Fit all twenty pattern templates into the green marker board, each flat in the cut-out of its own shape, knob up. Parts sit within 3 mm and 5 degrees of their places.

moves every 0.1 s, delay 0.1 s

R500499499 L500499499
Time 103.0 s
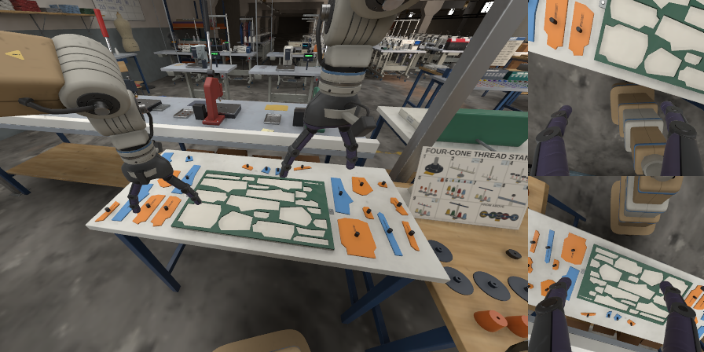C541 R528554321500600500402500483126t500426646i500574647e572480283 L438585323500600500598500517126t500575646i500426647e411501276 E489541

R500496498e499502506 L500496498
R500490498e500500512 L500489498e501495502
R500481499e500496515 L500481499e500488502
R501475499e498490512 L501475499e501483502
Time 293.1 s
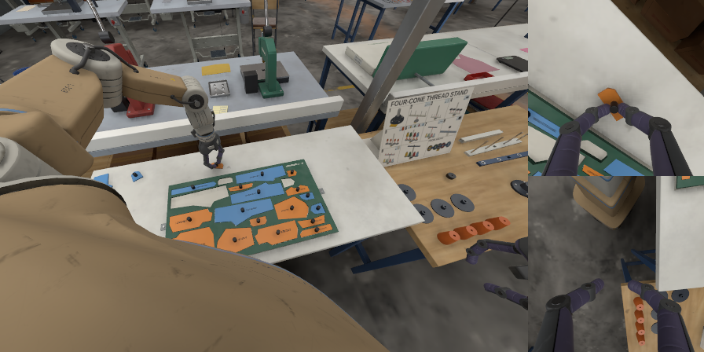C556 R615604257499600500493500600034t500474646i500525646e631515210 L450643364500600500556500583008t500510646i500485646e417540335 E528556

L500478499t500494498
L500469499500500500500
L505470489499495501500i500509497
L516479472498488501500t500493497i500510496
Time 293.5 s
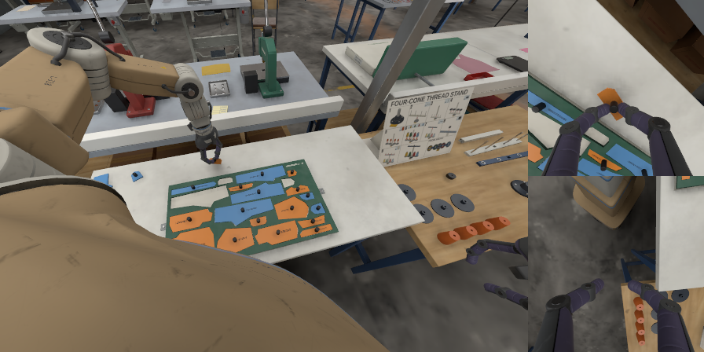C556 R615603257499600500493500600034t500474646i500525646e631515210 L451633362500600500554500584008t500510646i500485647e413535334 E528556

L523489460497482501500t500492496i500512495
L527496454497479501500t500491496i500514495
L522506461497483500500t500490495i500515494e512506504
L512516478498491500500t500489495i500517493e513509504
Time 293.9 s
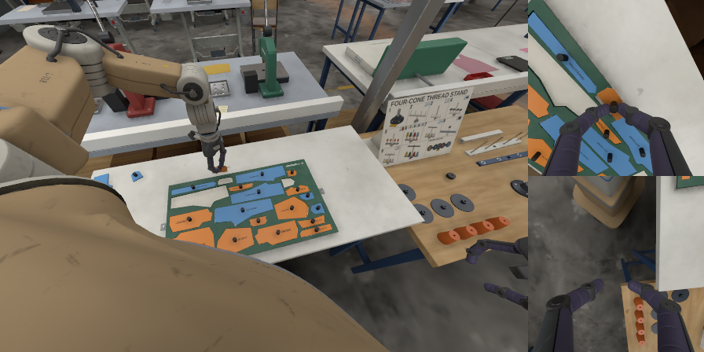C556 R615604258499600500493500600034t500474646i500525646e631515210 L461631346500600497531503595007t500509646i500485646e415536335 E528556

L503520491498496500500
L500517498t500493497i500512496
L499510499t500496498i500508497
L499504499
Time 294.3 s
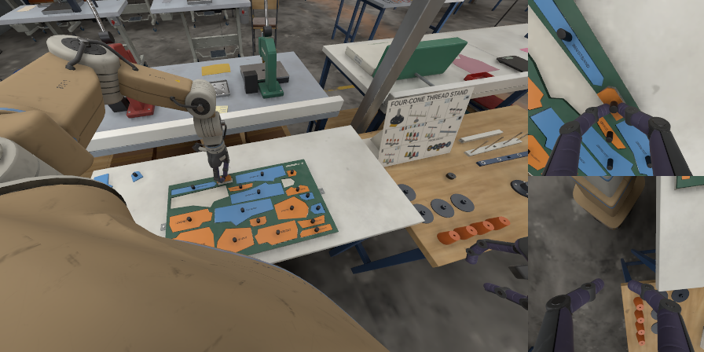C556 R615604257499600500493500600034t500474646i500525646e631515210 L462638344499600495528505596008t500509646i500485646e418540336 E528556

hold
hold
hold
L501500499501502500500
L502501498502503501500
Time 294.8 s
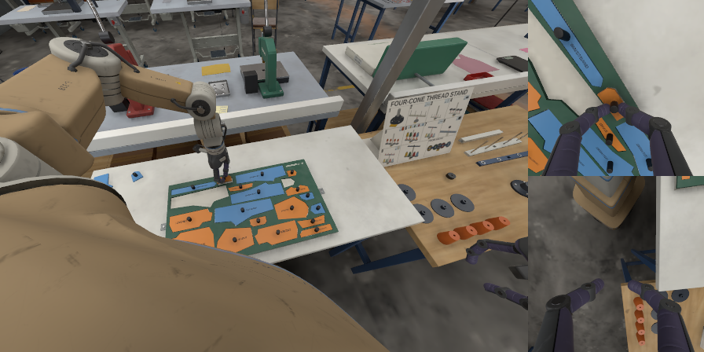C556 R615604258499600500493500600034t500474646i500525646e631515210 L462639344500600496529504596008t500510646i500485646e418540336 E528556

L501501498
L500502499
L499503499
L499503499
